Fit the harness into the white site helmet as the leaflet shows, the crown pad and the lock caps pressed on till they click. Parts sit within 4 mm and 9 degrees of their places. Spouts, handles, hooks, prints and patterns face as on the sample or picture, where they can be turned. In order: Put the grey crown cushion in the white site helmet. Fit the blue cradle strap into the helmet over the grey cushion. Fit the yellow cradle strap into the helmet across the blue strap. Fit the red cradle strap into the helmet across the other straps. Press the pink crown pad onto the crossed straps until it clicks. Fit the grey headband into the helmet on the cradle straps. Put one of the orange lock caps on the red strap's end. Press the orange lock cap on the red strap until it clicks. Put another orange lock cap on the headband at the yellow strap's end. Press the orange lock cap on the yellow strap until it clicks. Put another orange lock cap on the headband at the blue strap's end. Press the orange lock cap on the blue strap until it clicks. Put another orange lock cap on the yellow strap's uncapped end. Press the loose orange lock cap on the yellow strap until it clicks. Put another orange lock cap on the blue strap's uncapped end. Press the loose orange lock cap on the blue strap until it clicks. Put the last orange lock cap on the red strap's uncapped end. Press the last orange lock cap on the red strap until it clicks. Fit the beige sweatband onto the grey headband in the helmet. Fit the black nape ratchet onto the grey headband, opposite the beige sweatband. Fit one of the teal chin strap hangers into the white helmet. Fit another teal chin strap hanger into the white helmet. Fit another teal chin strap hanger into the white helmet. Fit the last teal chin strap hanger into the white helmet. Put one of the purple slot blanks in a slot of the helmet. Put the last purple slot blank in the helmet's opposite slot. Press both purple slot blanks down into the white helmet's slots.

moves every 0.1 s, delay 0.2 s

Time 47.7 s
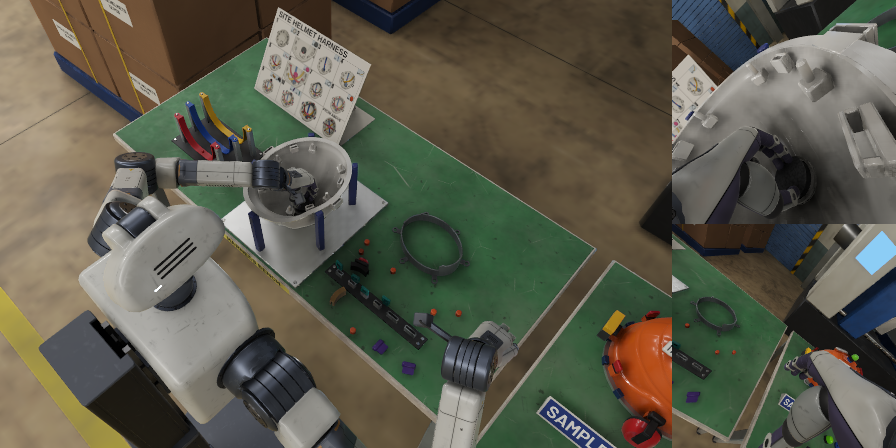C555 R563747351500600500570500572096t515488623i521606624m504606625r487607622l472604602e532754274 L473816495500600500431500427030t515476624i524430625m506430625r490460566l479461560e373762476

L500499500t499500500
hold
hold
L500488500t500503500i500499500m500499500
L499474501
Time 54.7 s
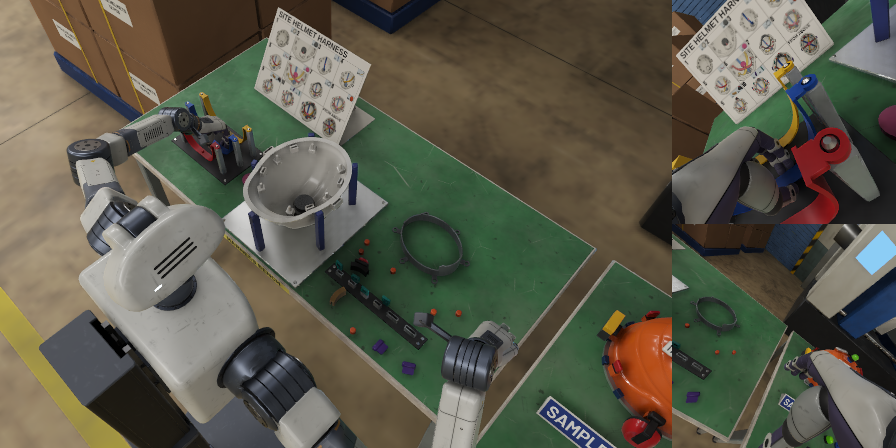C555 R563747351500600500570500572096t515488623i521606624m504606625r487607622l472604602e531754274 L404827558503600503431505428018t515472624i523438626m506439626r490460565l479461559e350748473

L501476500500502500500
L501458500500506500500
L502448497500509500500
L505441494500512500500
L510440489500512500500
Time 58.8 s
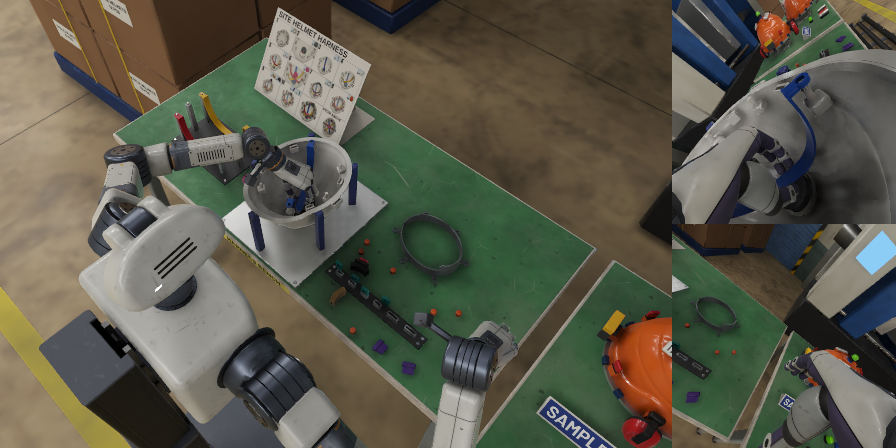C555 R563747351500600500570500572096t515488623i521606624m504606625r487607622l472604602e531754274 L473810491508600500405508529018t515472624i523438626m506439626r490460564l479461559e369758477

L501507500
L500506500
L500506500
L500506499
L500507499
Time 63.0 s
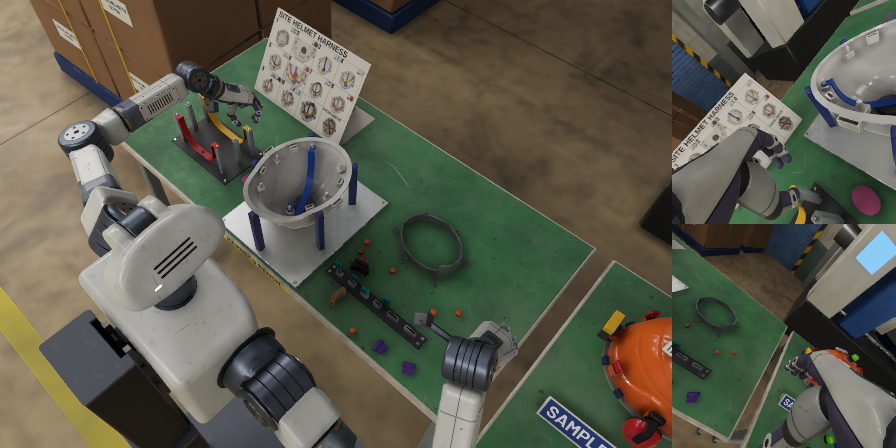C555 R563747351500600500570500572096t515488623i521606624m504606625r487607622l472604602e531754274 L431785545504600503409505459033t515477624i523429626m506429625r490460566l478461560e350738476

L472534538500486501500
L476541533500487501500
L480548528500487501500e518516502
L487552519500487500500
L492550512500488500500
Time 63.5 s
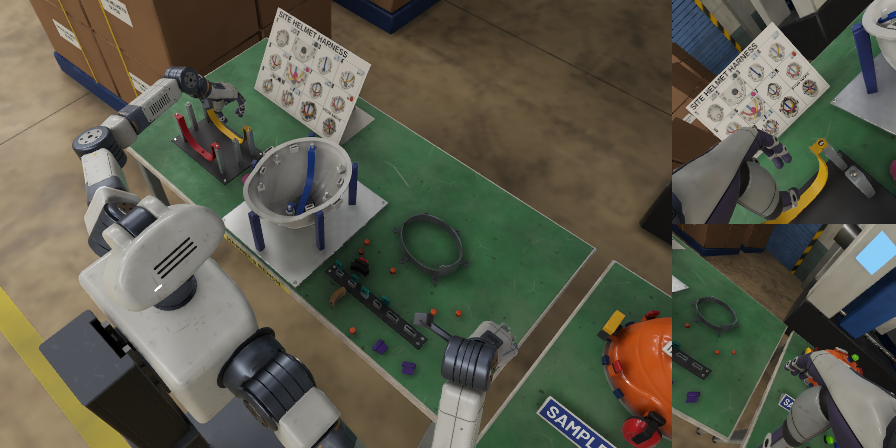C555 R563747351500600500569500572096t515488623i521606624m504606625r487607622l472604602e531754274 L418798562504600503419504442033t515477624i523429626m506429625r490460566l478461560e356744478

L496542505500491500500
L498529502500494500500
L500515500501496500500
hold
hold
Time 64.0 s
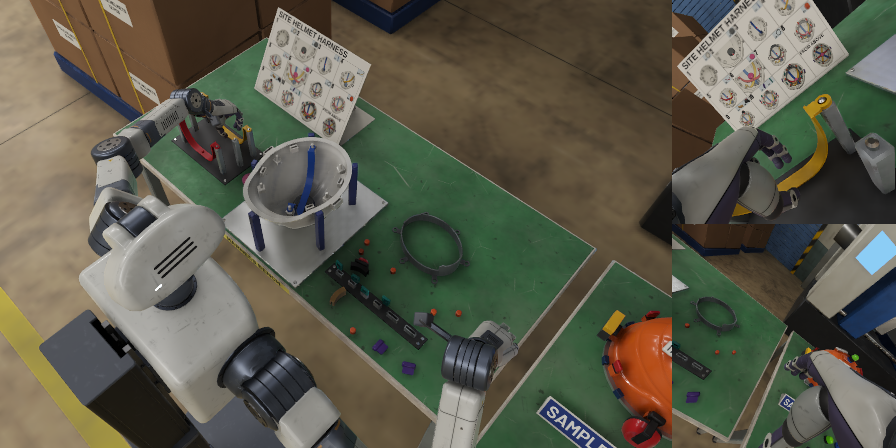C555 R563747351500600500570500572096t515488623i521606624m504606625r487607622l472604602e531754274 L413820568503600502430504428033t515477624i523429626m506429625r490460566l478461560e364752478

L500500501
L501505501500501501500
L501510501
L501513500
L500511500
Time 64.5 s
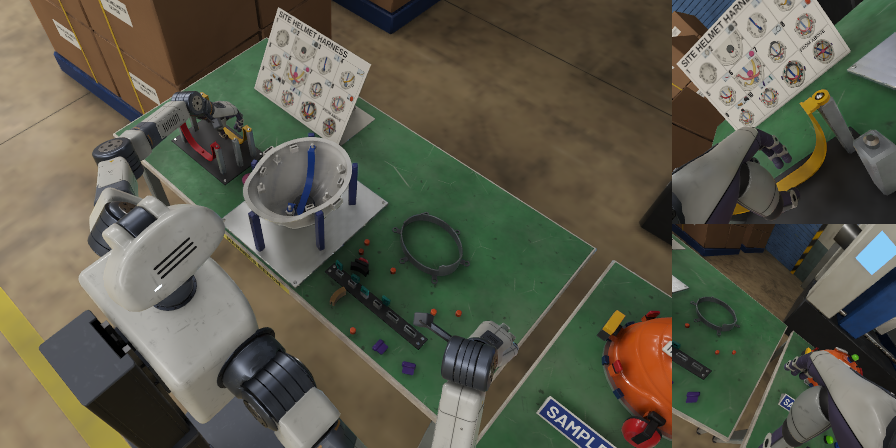C555 R563747351500600500570500572096t515488623i521606624m504606625r487607622l472604602e531754274 L414822568503600503431504428033t515477624i523429626m506429625r490460566l478461560e364753478

L500507500
hold
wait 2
L500500500t500494500i500506500m500504500
hold
Li500506500m500504500
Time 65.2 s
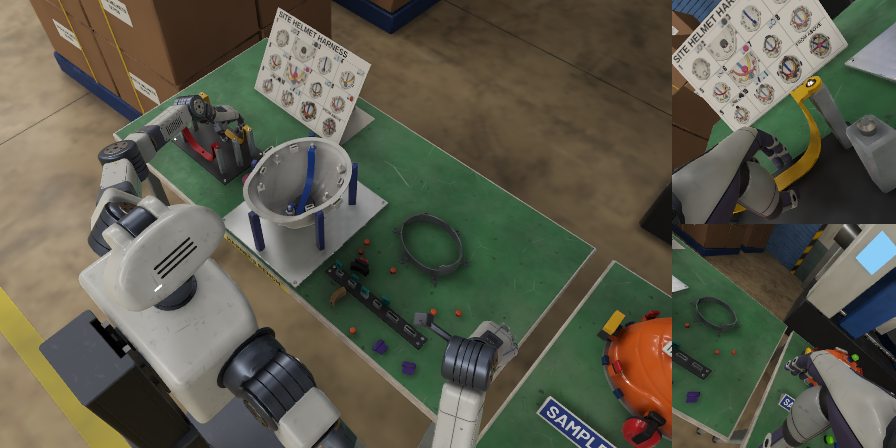C555 R563747351500600500570500572096t515488623i521606624m504606625r487607622l472604602e531754274 L414826568502600503431504428033t515477624i523429626m506429625r490460566l478461560e367755478

Lt500495500i500506500m500504500
Lt500496500i500506500m500504500
Lt500496500i500506500m500504500
Lt500501500i500501499m500504500
Lm500504500
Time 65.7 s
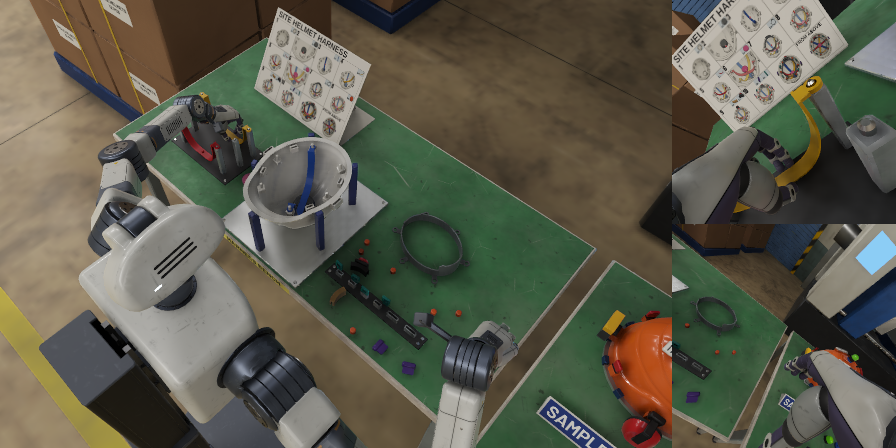C555 R563747351500600500570500572096t515488623i521606624m504606625r487607622l472604602e531754274 L414826568502600503431504428019t515470625i524437626m506435625r490460566l478461560e367755478

Lt500498499i500502499m500499500
Lt500495499i500504500m500499500r500500499
Lt500496499l501500499
Lr500500498
hold
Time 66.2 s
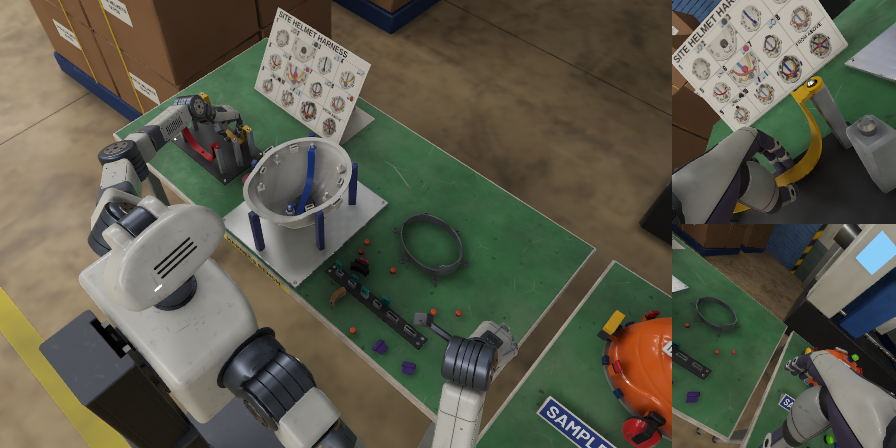C555 R563747351500600500570500572096t515488623i521606624m504606625r487607622l472604602e531754274 L413826568502600503431504428018t515471625i524439626m506437625r490460566l478461560e367755478

L501501500l500500499
hold
L500501499500500499500
L500501499
hold
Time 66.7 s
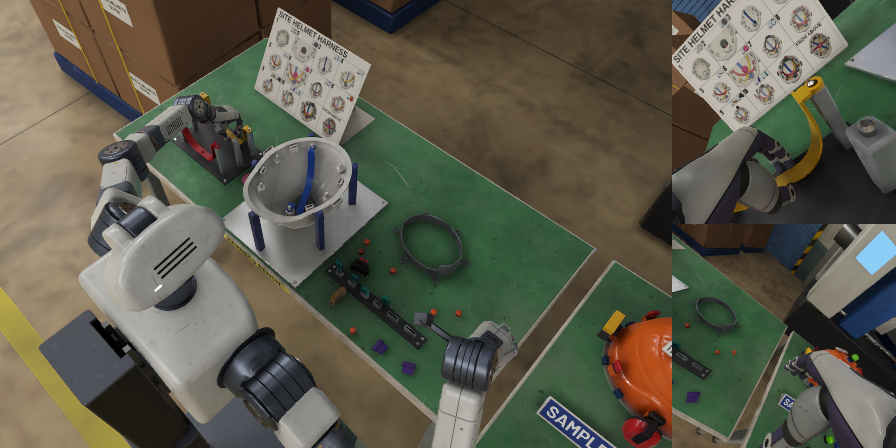C555 R563747351500600500570500572096t515488623i521606624m504606625r487607622l472604602e531754274 L414826568503600503431504428018t515471624i524439626m506437625r490460564l479461558e367755478

hold
hold
hold
L500501500
hold
hold
L500501500
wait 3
L500501500499500501500
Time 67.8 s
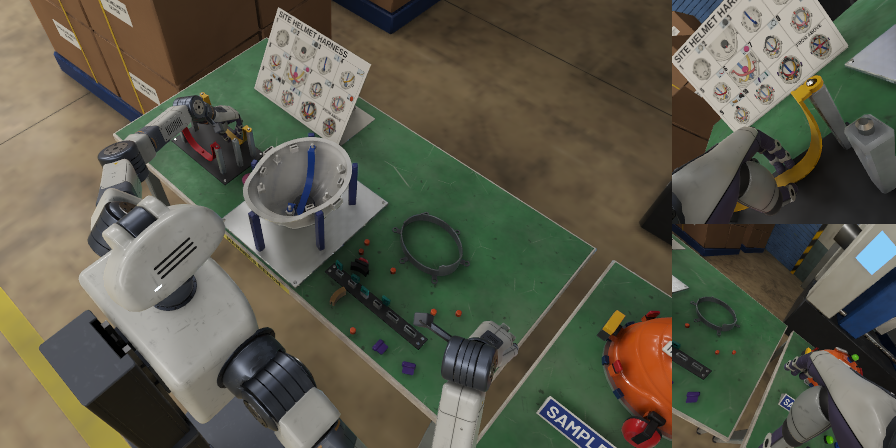C555 R563747351500600500570500572096t515488623i521606624m504606625r487607622l472604602e531754274 L414826568503600503431505428018t514471624i524439626m506437625r490460564l479461558e367755477

hold
L500501500
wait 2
L500490500500499500500
L500477500500498500500
L501459499501494500500
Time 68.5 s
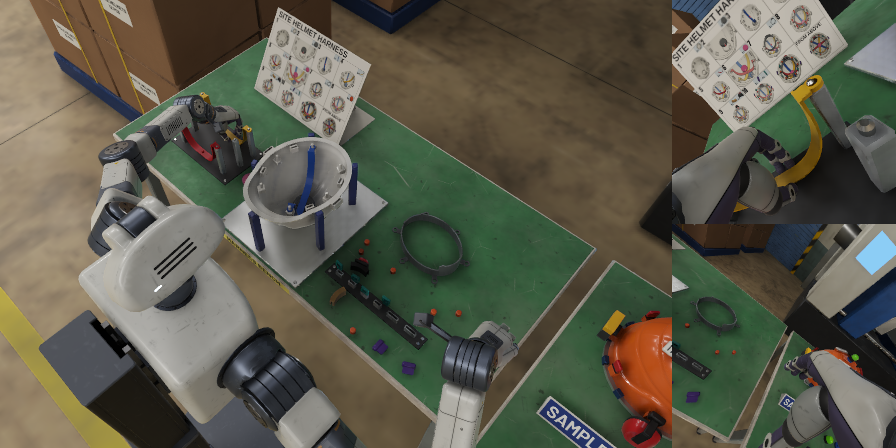C555 R563747351500600500569500572096t515488623i521606624m504606625r487607622l472604602e531754274 L414826568503600502431504428018t514471624i524439626m506437625r490460564l479461558e367755478

L502448497500491500500
L506441493500488500500
L510440489500487500500e477468500
L516443482500487499500
L520446476500487499500
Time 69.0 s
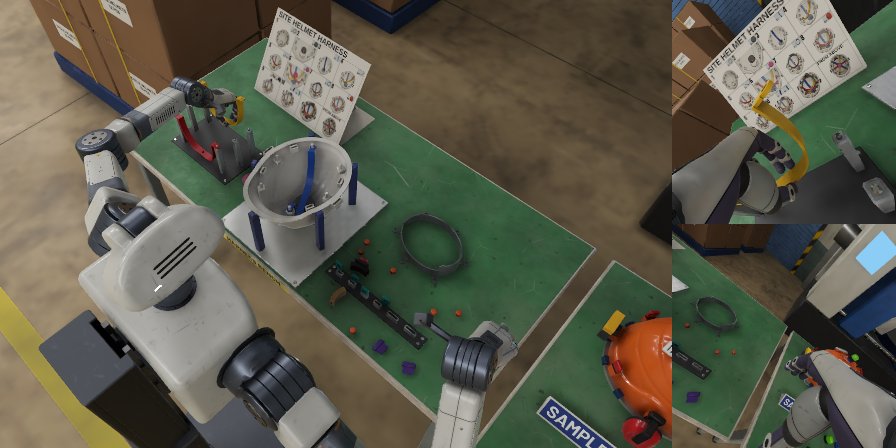C555 R563747351500600500570500572096t515488623i521606624m504606625r487607622l472604602e531754274 L415804566502600503441504419017t514470624i524440626m506437625r490460564l479461558e357746478

L526454468499487499500
L530461465499487500500t500497501i500505500m500505500r500500502l500500502
L522477475
L511490489500496500500t500496501i500506500m500505500
L501500499t500494500i500504500m500505500
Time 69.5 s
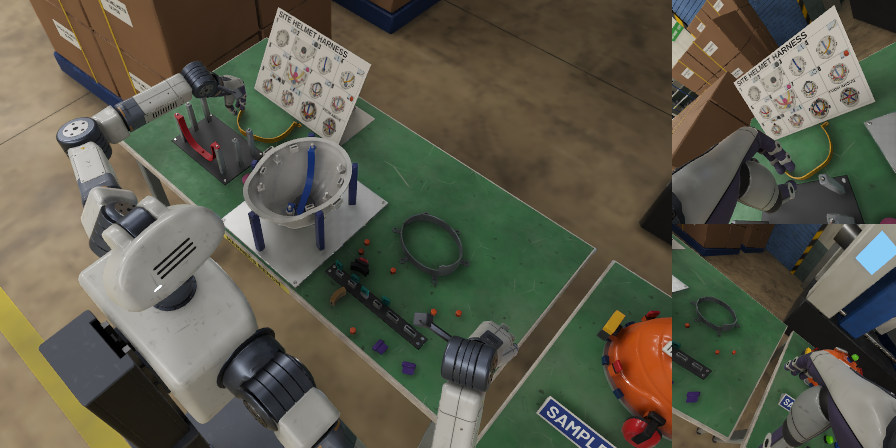C555 R563747351500600500570500572096t515488623i521606624m504606625r487607622l472604602e531754274 L426781553502600504459504409010t515467624i524444626m506439625r490460565l479461559e350736477

Lt500494500m500505500
Lt500494500m500505500
Lt500497499i499502499m500501499
Lt500498499m500501499r500500499l500500499
Lt500498499
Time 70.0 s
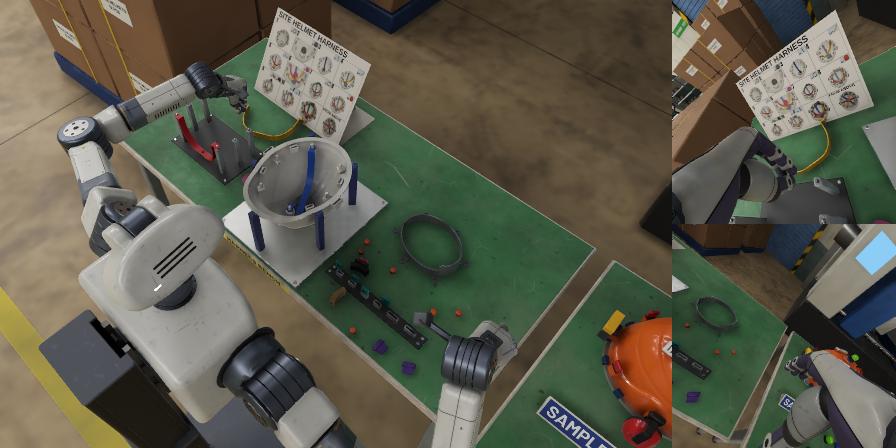C555 R563747351500600500569500572096t515488623i521606624m504606625r487607622l472604602e531754274 L427780552502600504461504408000t515459625i524449626m506447625r490460566l479461560e351736477

Lm500501500r500500498
Li500501500l500500499
B500502500
B500512501
B500527501
Ll501500500 B500539502
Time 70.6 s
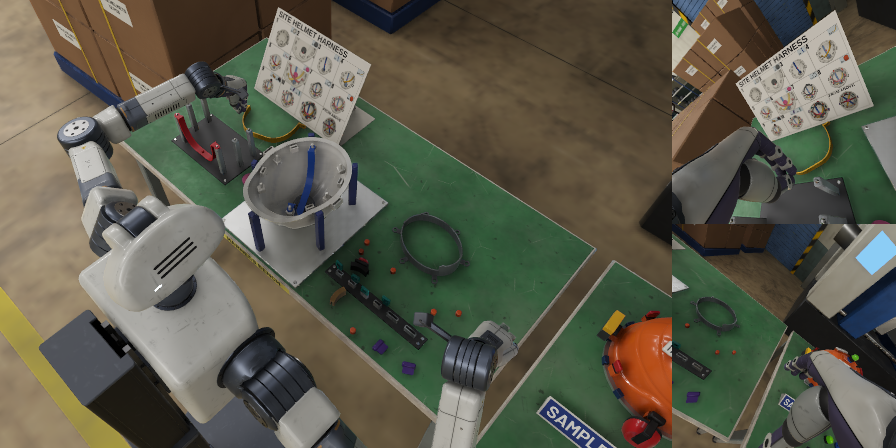C555 R563747351500600500569500572096t515488623i521606624m504606625r487607622l472604602e531754274 L427780552502600504461504408000t515459624i524449626m506447625r490460564l478461558e351736477

B499541502
B499531501
hold
hold
hold
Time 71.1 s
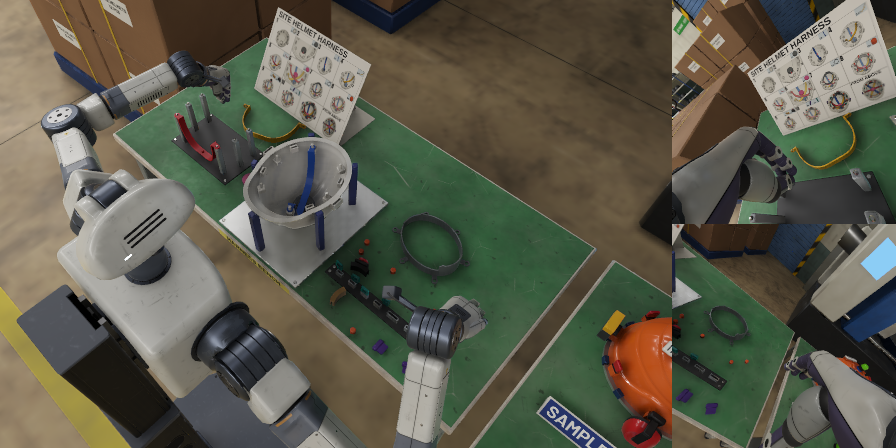C555 R550746363500600500569500572096t515488623i521606624m504606625r487607622l472604602e520754286 L414781563502600504461504408000t515459624i524449626m506447625r490460564l479461558e338736488

hold
hold
hold
hold
hold
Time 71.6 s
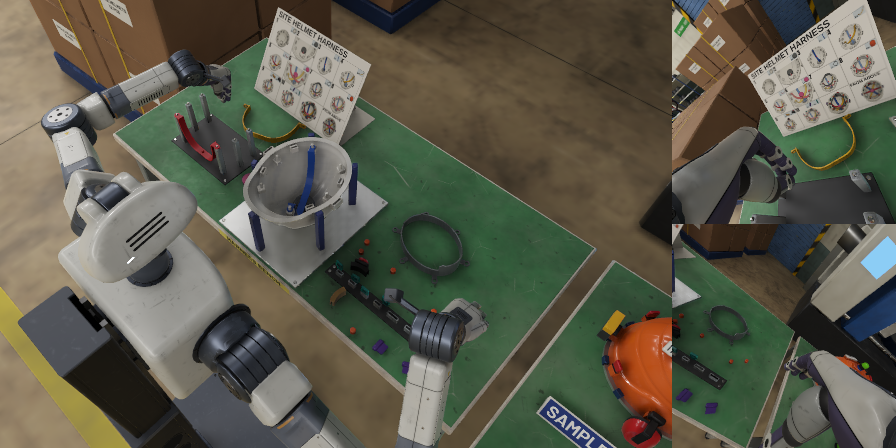C555 R551747363500600500569500572096t515488623i521606624m504606625r487607622l472604602e520754286 L415780563502600504461504408000t515459624i524449626m506447625r490460564l479461558e338736488

hold
hold
hold
L501503503500504501500
L503504506501509503500t500503500i500496500m500497500
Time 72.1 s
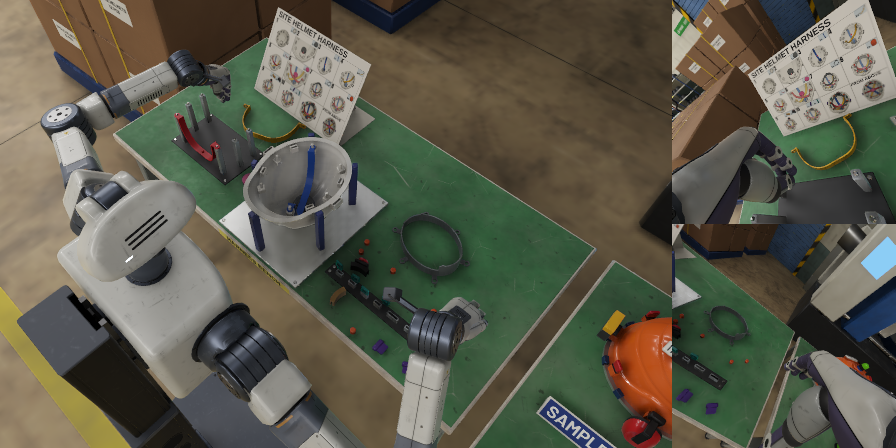C555 R550747363500600500569500572096t515488623i521606624m504606625r487607622l472604602e519754286 L414780563502600504461504408000t515459624i524449626m506447625r490460564l479461558e338736488

L504507509502514504500t500509500i501491501m500491501r500500501l500500501
L504509511503518505500t500512500i501486501m500488501r500500502
L504511512503520506500i500487500l500500501
L504510513503520506500i499493499m500495500
L505510513504520505500
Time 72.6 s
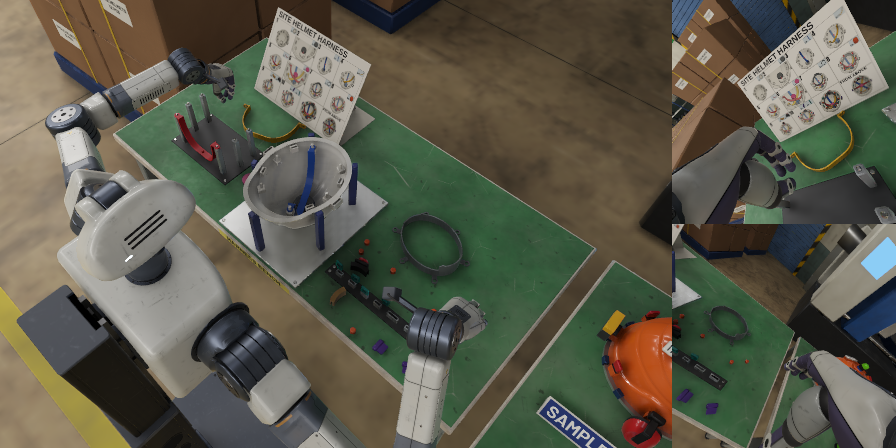C555 R550747363500600500569500572096t515488623i521606624m504606625r487607622l472604602e519754286 L415782566498600505449504414006t515464624i524444626m506442625r490460565l479461559e340737489

L504510513504520505500
L504510512505520505500
L504510512505520504500
L504511512505520504500
L504510512505520504500
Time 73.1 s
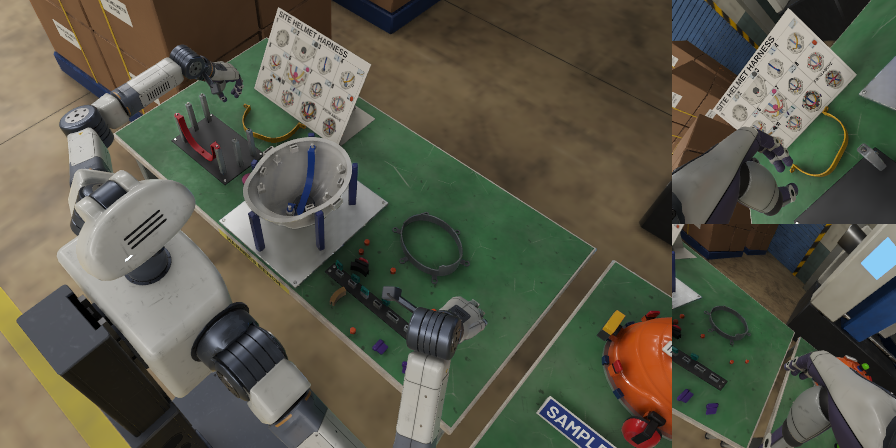C555 R550747363500600500569500572096t515488623i521606624m504606625r487607622l472604602e519754286 L417788573492599514421502438022t515471624i523434625m507435626r490460566l479461559e347740492

L503510512506520503500
L503510512506521503500
L503511512506520503500
L503509512506519502500
L502507510505515501500
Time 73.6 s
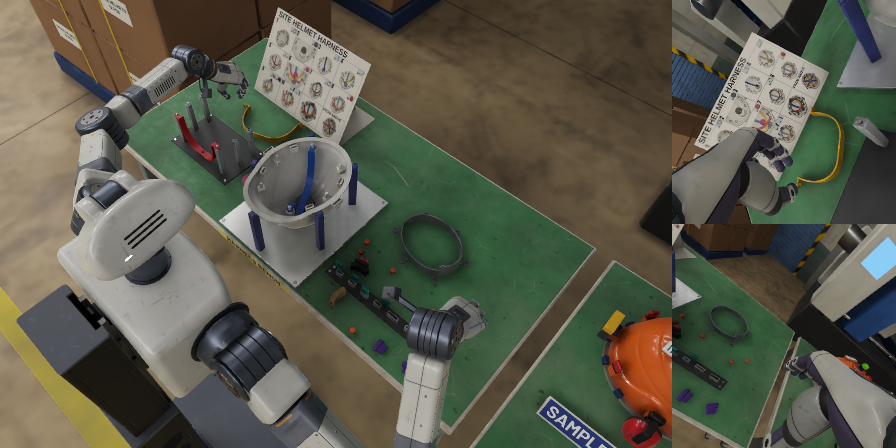C555 R550747363500600500569500572096t515488623i521606624m504606625r487607622l472604602e519754286 L419793580492597525405501468022t515471624i523434625m507435626r490460566l479461559e355744494

L502506506504511501500
L501503503503506501500
hold
hold
hold
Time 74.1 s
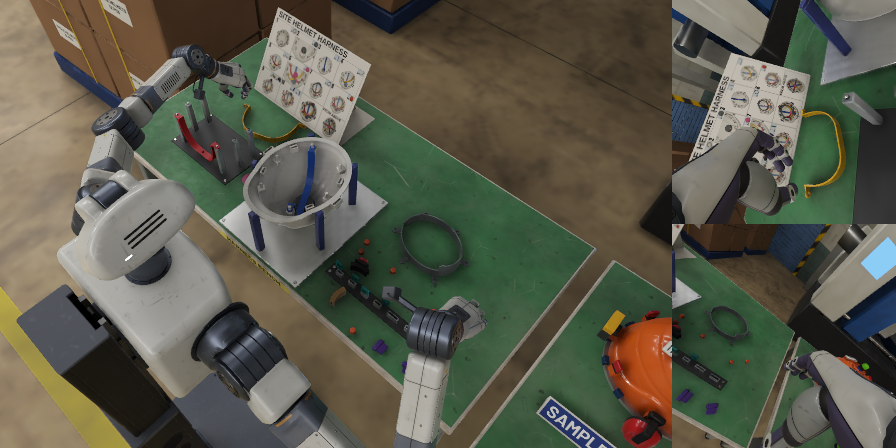C555 R550747363500600500569500572096t515488623i521606624m504606625r487607622l472604602e519754286 L420796584497594533400500491022t515471624i523434625m507435626r490460566l479461559e363746495

hold
R500502500 L500502500
R500508500e500508500 L500508500e500506501
R500516500e500516500 L500517500e500515501
R500524500e499524500 L500525500e501522500
R500526500e498526500 L500526500e502523500
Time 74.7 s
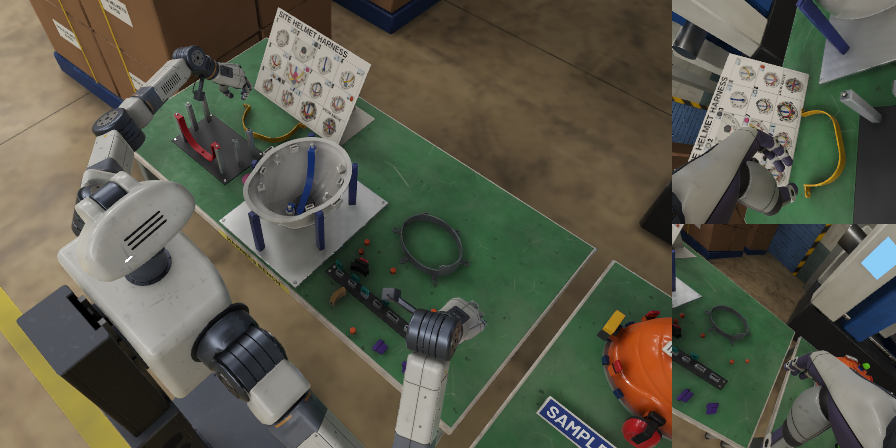C555 R550749363500600500569500572096t515488623i521606624m504606625r487607622l472604602e519755286 L420798584496594534400500491022t515471624i523434625m507435626r490460566l479461559e363746495

R500525500e498524500 L500525500e501522500
R500522500e500522500 L500522500e501521500
R500520500e501520500 L500520500e500521500
R500520500e501520500 L500520500e500521500
R500521500e501521500 L500521500e500521500
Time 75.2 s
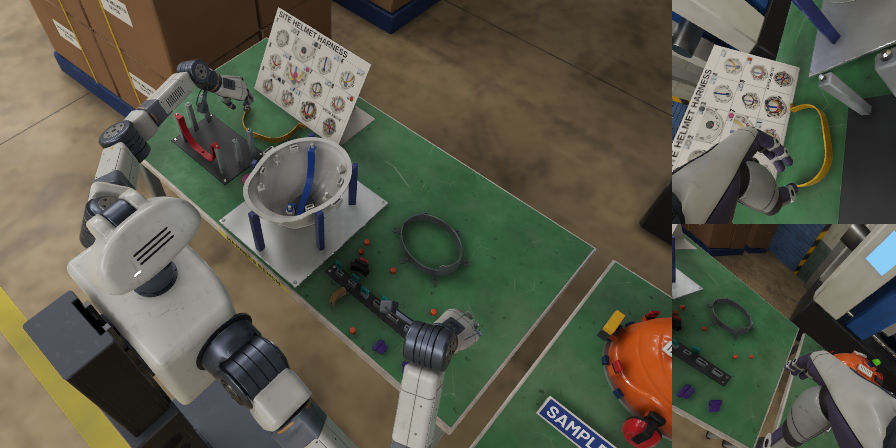C555 R550760363500600500569500572096t515488623i521606624m504606625r487607622l472604602e518767286 L420809584496594534400500491022t515471624i523434625m507435626r490460566l479461559e363757495

R500521500e501521500 L500521500e500521500
R500518500e503518500 L500517500e499520501
Re503511500 L500510500e498514502
R500503500
hold
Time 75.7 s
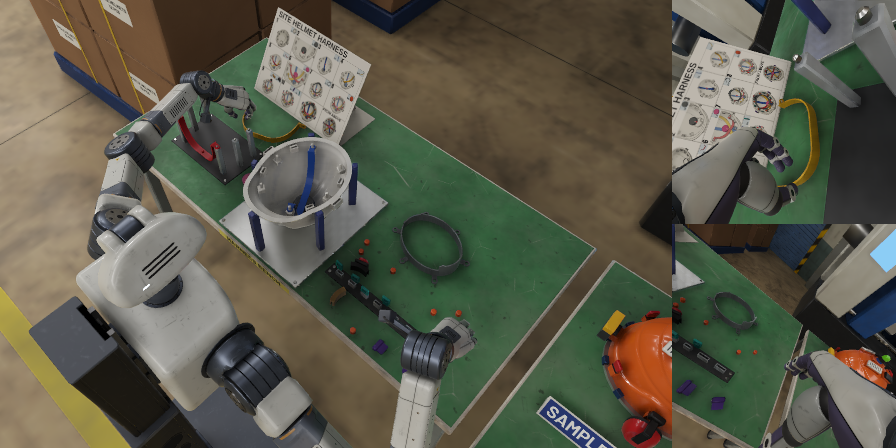C555 R550770363500600500569500572096t515488623i521606624m504606625r487607622l472604602e519777286 L420819584496594534400500491022t515471624i523434625m507435626r490460566l479461559e363767495

hold
R500501500
hold
L500503501
L500509503
L500514505
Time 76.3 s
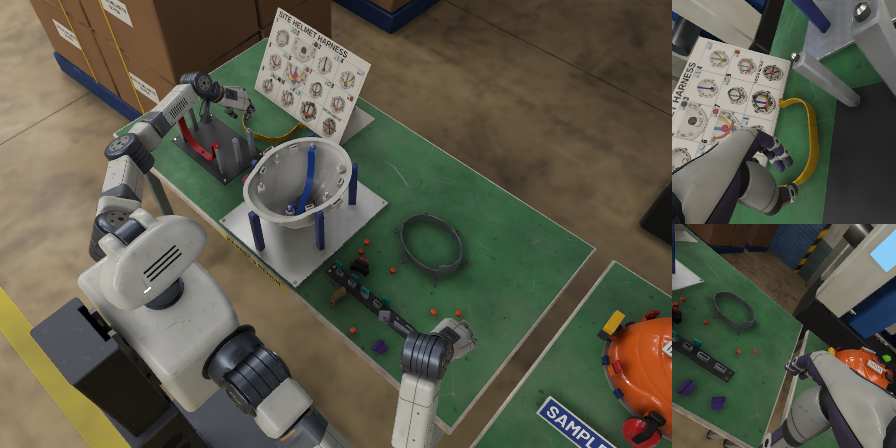C555 R550770363500600500569500572096t515488623i521606624m504606625r487607622l472604602e519777286 L420819584497594534400500491022t515471624i523434625m507435626r490460566l479461559e363768495

L501517505
L500517504
L501515502
L500511501
L500506500
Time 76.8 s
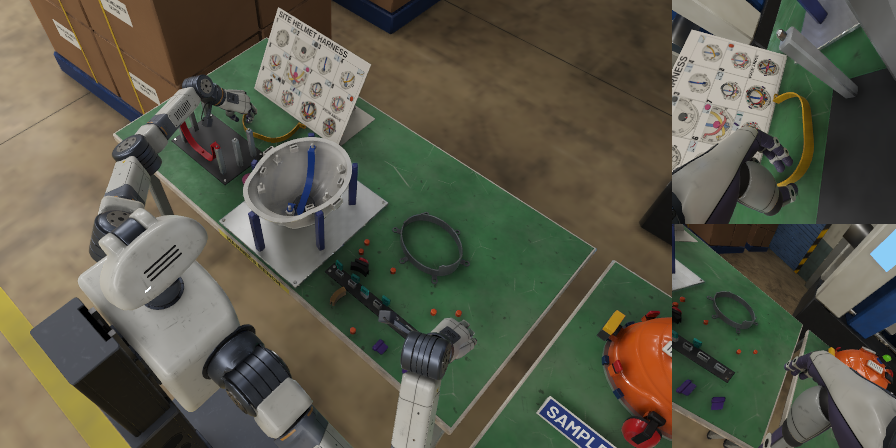C555 R550770363500600500569500572096t515488623i521606624m504606625r487607622l472604602e519777286 L420825586497594534400500491022t515471624i523434625m507435626r490460566l479461559e367770496

hold
hold
hold
Lt500495500i500505500m500506500
hold
Lt500495500i500505500m500506500
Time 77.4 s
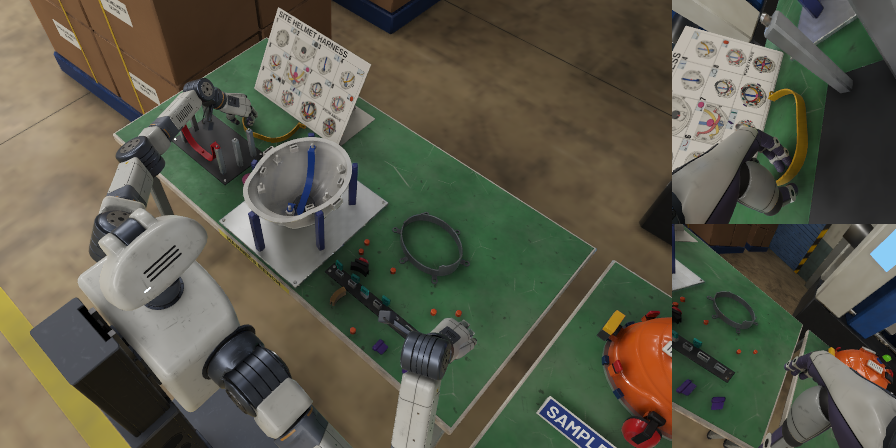C555 R550770363500600500569500572096t515488623i521606624m504606625r487607622l472604602e519777286 L420828586497594534400500491022t515471624i523434625m507435626r490460566l479461559e369771496

Lt500495500i500506500m500506500
Lt500496500i500505500m500506500
Lt500496500i500506500m500506500
Lt500495500i500506500m500506500
Lt500495500i500506500
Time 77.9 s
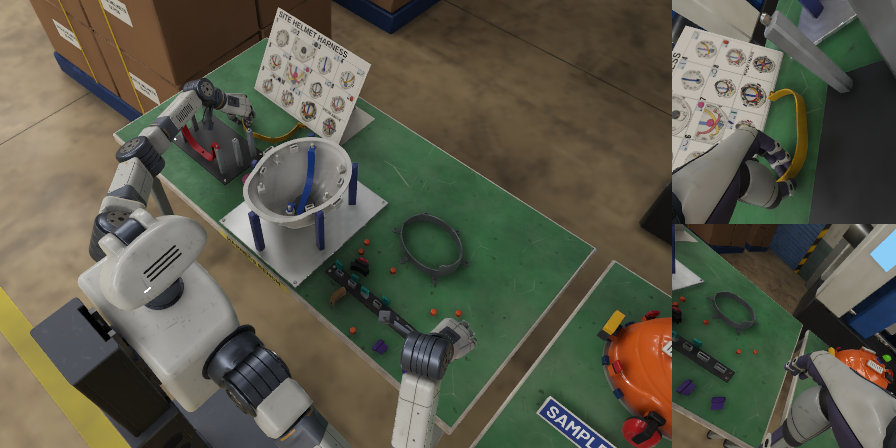C555 R550770363500600500569500572096t515488623i521606624m504606625r487607622l472604602e519777286 L420828586497594534400500491005t515464624i524443626m507444626r490460566l479461559e369771496

Lt501494498i499503499m499503498r500500499
L500501500t502486494i498505496m499506495r500500497l500500498
Lt503479491i498508495m499509494
Lr500500497l501500497
Li498509496m499510495r500500497
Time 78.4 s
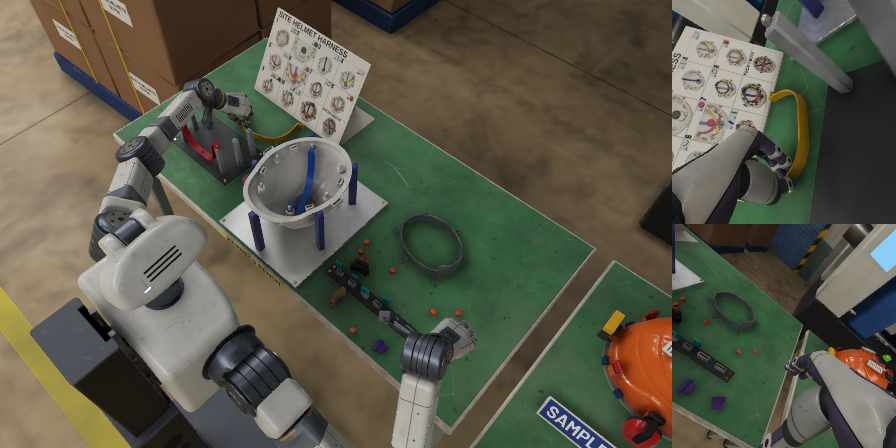C555 R550770363500600500569500572096t515488623i521606624m504606625r487607622l472604602e519778286 L420828586497594534400500491000t515462625i523447626m506448626r490460566l479461559e369771496

Ll501499498
Li498509497r500500497l500500498
hold
Lr500500497l500500498
L500499500
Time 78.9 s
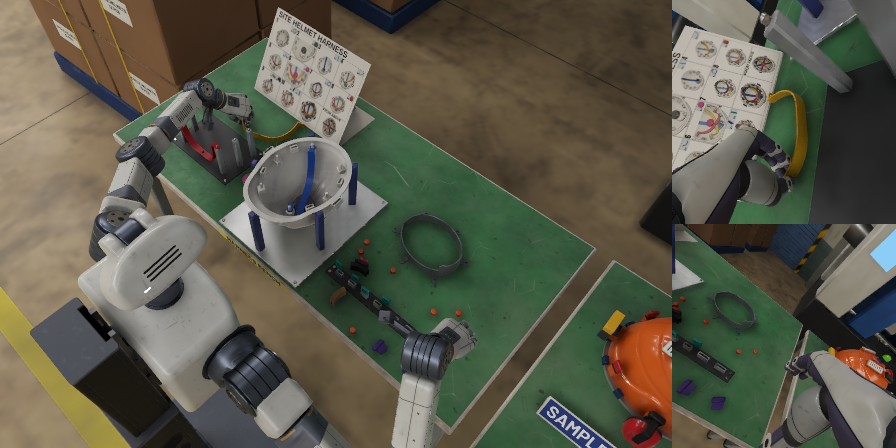C555 R550770363500600500569500572096t515488623i521606624m504606625r487607622l472604602e519778286 L420828586496594534400500491000t515460624i523447625m507448625r491460561l479460555e369771496

L500490500r499499498l500499498
L500477500502501499500
L500460498505501497500
L501448495508501495500r500499499l500499499
L504441490510501493500
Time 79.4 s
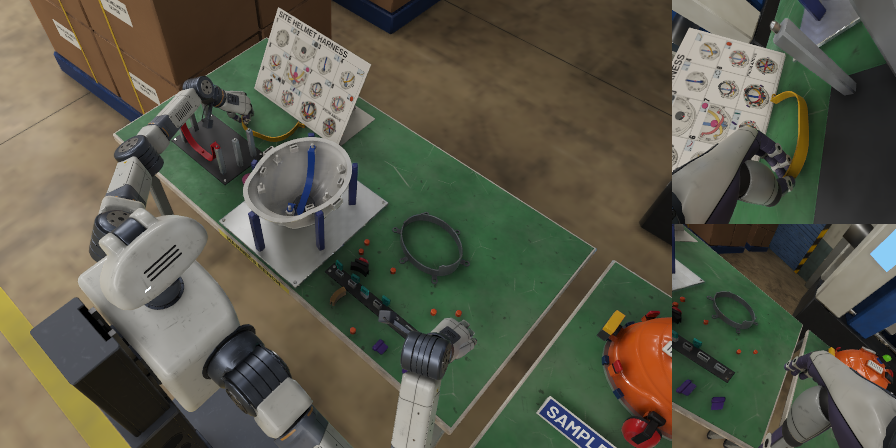C555 R550770363500600500569500572096t515488623i521606624m504606625r487607622l472604602e519778286 L420825586497594534400500491000t515461624i523447625m507448625r490460558l479460552e367770496

L507441486511502493500
L512443480510502493500r500498499l500499499e464483492
L515447474510502493500
L520452468510501493500
L523458462510501494500
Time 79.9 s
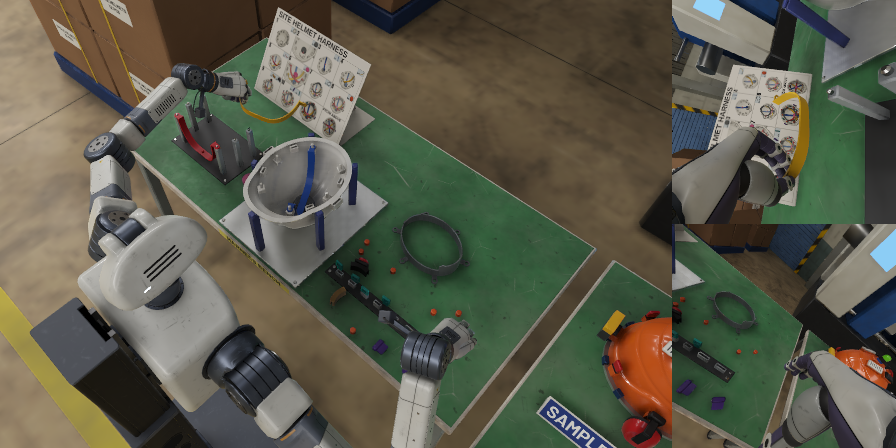C555 R550770363500600500569500572096t515488623i521606624m504606625r487607622l472604602e519778286 L423798582506587549401510494000t515461624i523447625m507448625r490458556l478458551e350764493

L527464458510502494500
L530470455510502493500
L531476452510502493500
L532479450511502493500
L533482449511502493500
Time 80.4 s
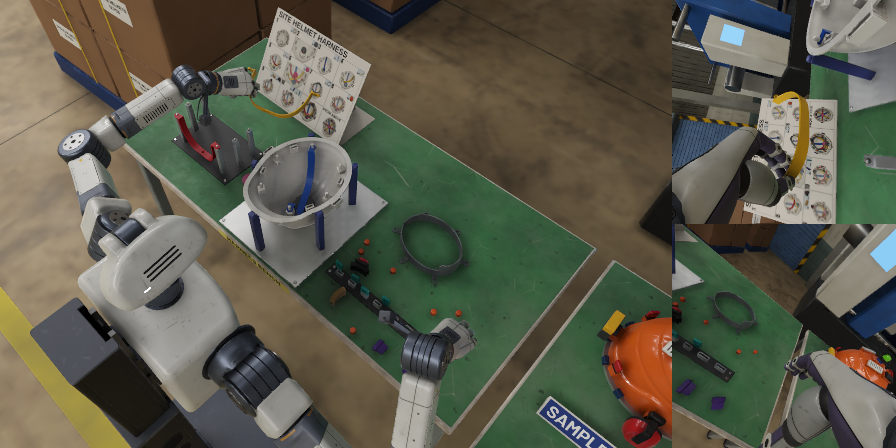C555 R550770363500600500569500572096t515488623i521606624m504606625r487607622l472604602e519778286 L435777564516576563402521499000t515461624i523447625m507448625r490457556l478458551e338758489

L533482450510501493500
L534483449510501493500
L533483449510501494500
L532483451510501494500
L532483451511501494500
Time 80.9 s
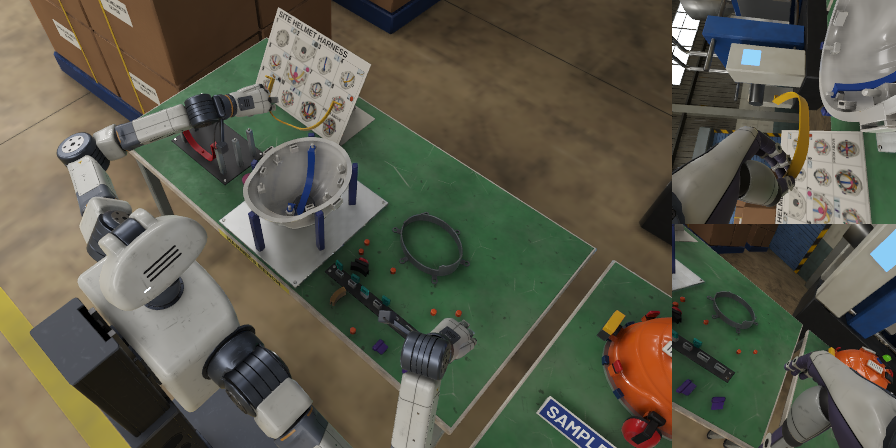C555 R550770363500600500569500572096t515488623i521606624m504606625r487607622l472604602e519777286 L452767540525561575405531506000t515461624i523447625m507448625r490457556l478458551e338761488

L533483451511502493500
L534483450511502493500e543527505
L533483451510501494500
L533483450511501494500
L533483450511501494500
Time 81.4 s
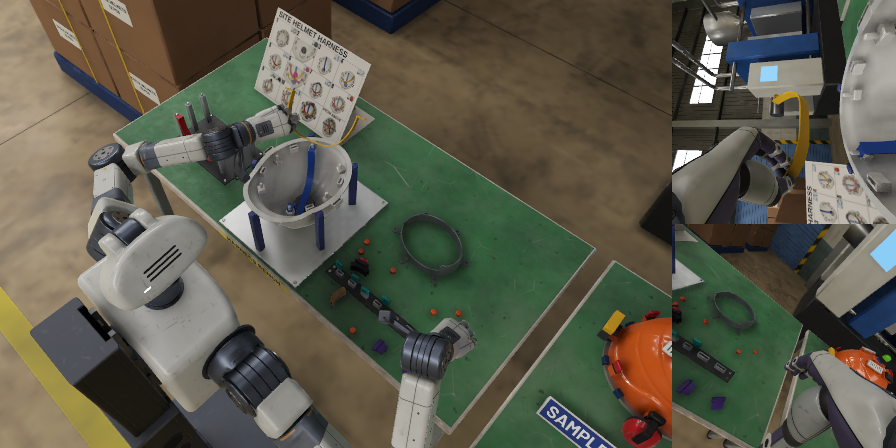C555 R550770363500600500569500572096t515488623i521606624m504606625r487607622l472604602e520777286 L468758517532544584409539515000t515461624i523447625m507448625r490457556l478458551e354774491

L533483450511501494500
L533483451510501494500
L532484452510502494500
L526487460509502495500
L519491471507501496500e532504491
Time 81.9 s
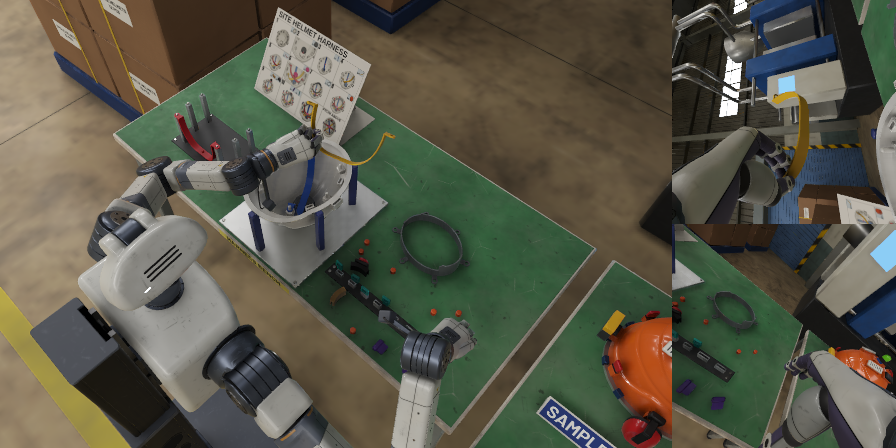C555 R550770363500600500569500572096t515488623i521606624m504606625r487607622l472604602e520777286 L485749493537525590413544523000t515461624i523447625m507448625r490457556l478458551e382785490

L510495484
L504498494
hold
hold
hold
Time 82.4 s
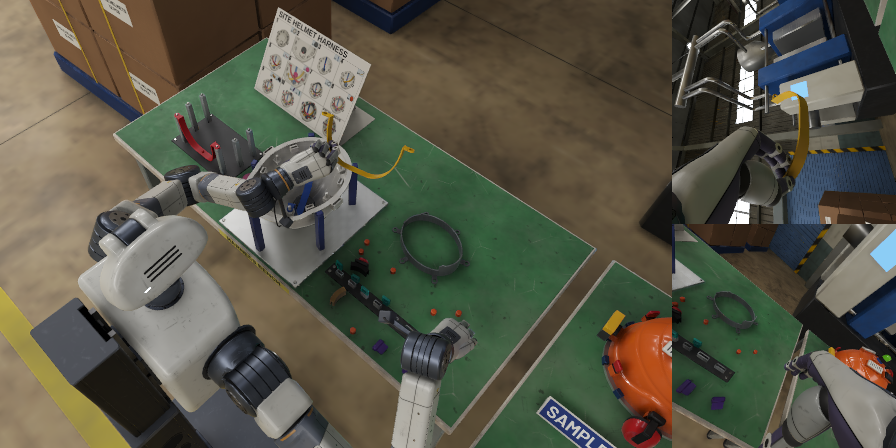C555 R550770363500600500569500572096t515488623i521606624m504606625r487607622l472604602e520777286 L494745481539514591416546529000t515461624i523447625m507448625r490457556l478458551e396788487

L500500500
Lm499509496
Ri501500500m501500500r500484501l500495502
Ri502500500r500456492l502471507
Ri502500500m502500500r502438465l506442491
Rr503452448l507442463
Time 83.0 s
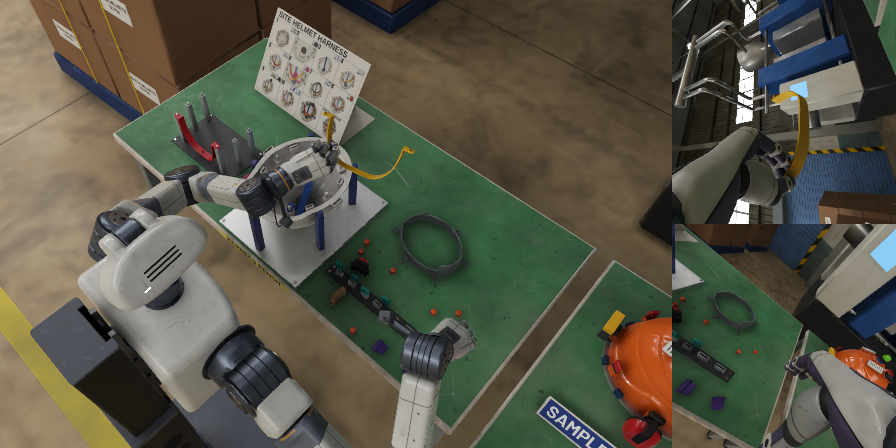C555 R550770363500600500569500572096t515488623i521606624m504606625r487603622l472603603e520778286 L494745481539514591416546529000t515461624i523447625m507448626r490457556l478458551e396788487

Rr502478458l504467455
Rr501497480l501493467
Rr500500495l500500489
Rr500501495l501500495
Re501504504
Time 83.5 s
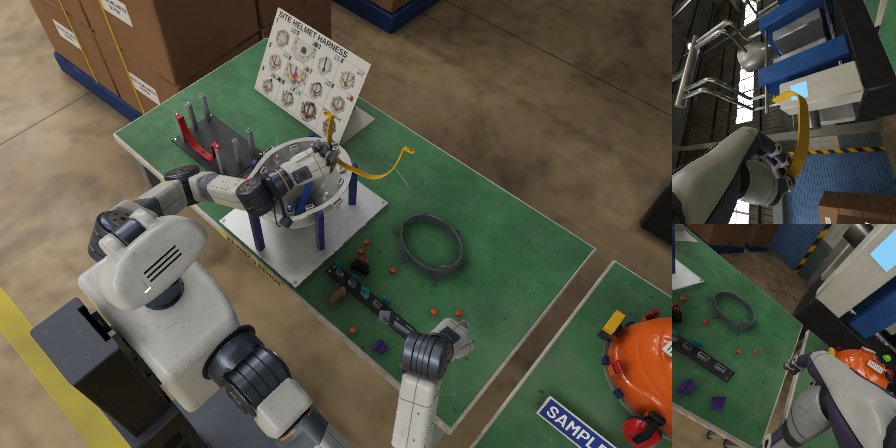C555 R550770363500600500569500572096t515488623i523606624m506606625r490539572l478538568e519778286 L494745481539514591416546529000t515461624i523447625m507448626r490457556l478458551e396788487

Rr500500498e502509509
Re503513513
R500497502t500508501i501489501m500492500e506510514
R499487506499499501500t500512501i501485501m500488500e514495513
R497478512t500513501i500487500m500488500e519475506
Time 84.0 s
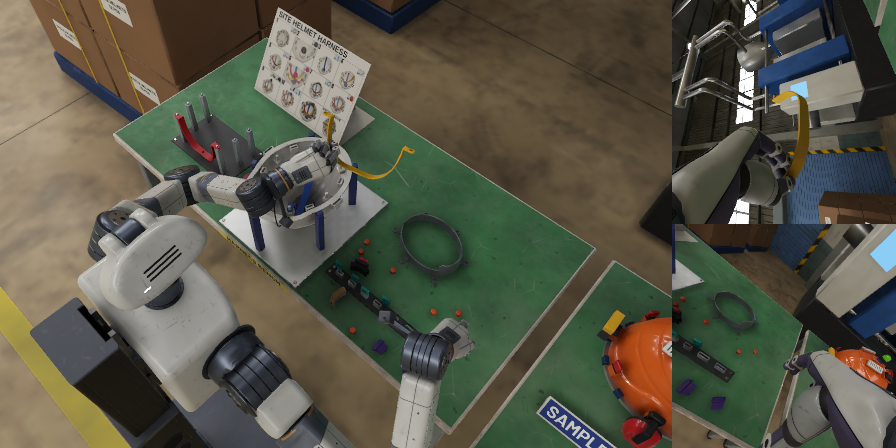C555 R550770363500600500569500572096t515488623i523606624m506606625r490540567l479539560e520780289 L494745481539514591416546529000t515461624i523447625m507448626r490457556l478458551e396788487

R495474518498498502500t500512500i500489500m500488500e521458499
R493477523498498502500t500513500i500488500m500488500
R493478525498498502500t500513500i500487500m500488500
R494482523499499502500t500512500i500488500m500488500e510447495
R495486519t500511500i500495500m500488500e510469505
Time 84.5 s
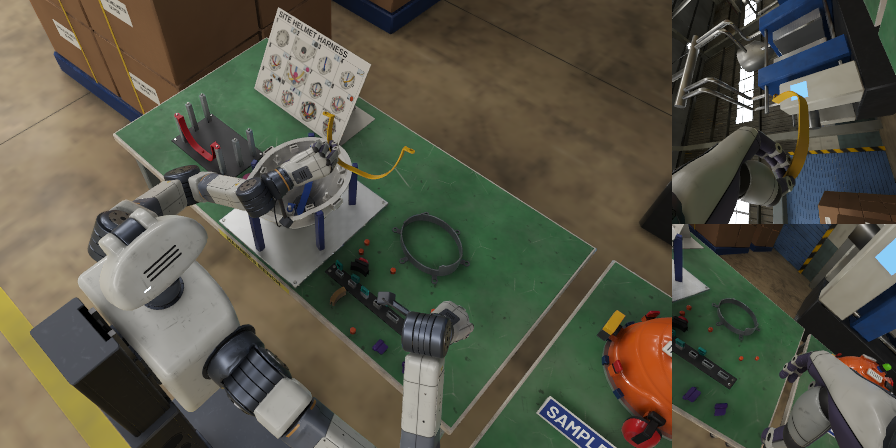C555 R549763368498600498568503574070t515504624i524587625m506590625r490540567l479539560e528768292 L494745481539514591416546529000t515461624i523447625m507448626r490457556l478458551e396788487

R496489518500499502500t500509500i500495500m500495500e516496522
R497490517t500502500i500497500m500495500
R496490518499499501500t500502500i500497500m500497500
R495490517499499501500t500506499i500496500m500494499r500501498l500501499
R493486524499498502500t500504499i500498499m500498499r500501499
